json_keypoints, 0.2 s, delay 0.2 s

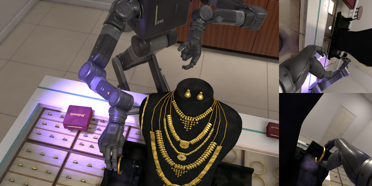R 624 -579 138, 46 -25 -85, 55 -68 49, 36, tips 16 22 124, 24 73 125, 7 73 125, -10 43 56, -22 42 51. L 398 -143 260, 27 -96 1, -48 -13 87, 64, tips 15 -7 124, 23 -86 126, 6 -87 125, -10 -40 66, -21 -39 60. Camera 1152 -802 1111, -58 35 -73, 51 86 1
{"right": {"points": [569.4, -548.3, 240.0, 608.8, -559.8, 123.7, 639.6, -598.0, 151.7], "thumb": [16.1, 21.5, 123.9], "index": [24.2, 72.8, 125.1], "middle": [6.8, 73.2, 124.5], "ring": [-10.0, 43.1, 55.7], "little": [-22.0, 42.0, 50.9]}, "left": {"points": [365.9, -27.7, 259.7, 377.6, -148.8, 296.9, 418.3, -137.9, 223.9], "thumb": [15.1, -7.1, 124.2], "index": [23.3, -86.2, 125.5], "middle": [6.5, -86.6, 125.5], "ring": [-10.0, -39.7, 65.6], "little": [-21.2, -39.3, 59.8]}}

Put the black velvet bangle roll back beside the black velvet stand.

{"right": {"points": [569.6, -550.6, 221.6, 611.1, -568.2, 108.4, 634.7, -595.8, 129.1], "thumb": [19.1, 51.4, 114.0], "index": [22.3, 56.7, 121.1], "middle": [6.0, 58.1, 119.6], "ring": [-10.0, 43.3, 55.4], "little": [-21.6, 42.0, 51.0]}, "left": {"points": [366.2, -28.6, 259.3, 377.9, -149.6, 296.7, 418.6, -138.9, 223.8], "thumb": [15.2, -7.2, 124.3], "index": [23.3, -86.1, 125.6], "little": [-21.6, -39.3, 59.3]}}
